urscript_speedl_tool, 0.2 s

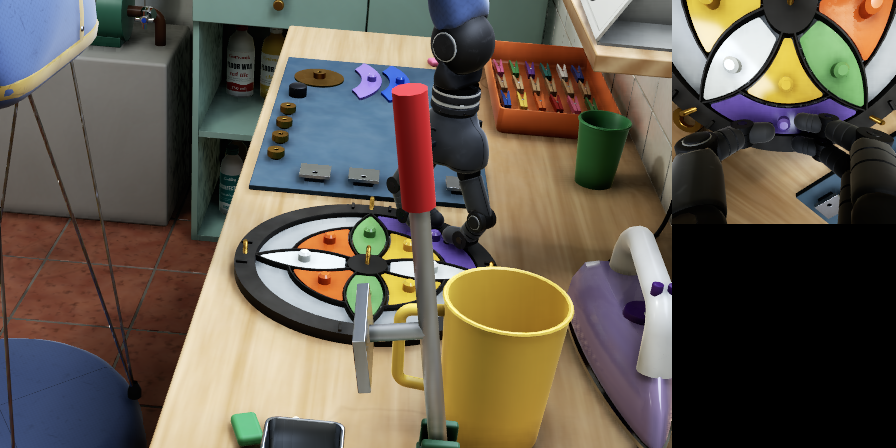R 180 667 1274, 0 100 1, -65 -1 76, 20, tips 0 -22 158, 15 21 160, -15 20 160. Base. Camera 1522, 3 46 89, 100 -7 0

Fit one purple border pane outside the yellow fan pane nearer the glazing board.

speedl(in_tool([0.002, -0.003, -0.014, 0.00, 0.00, 0.00]), a=5)
rq_move(220)
set_thumb([0.000, 0.000, 0.000])
set_index([0.000, 0.000, 0.000])
set_middle([0.000, 0.000, 0.000])
set_base([0.000, 0.000, 0.00])
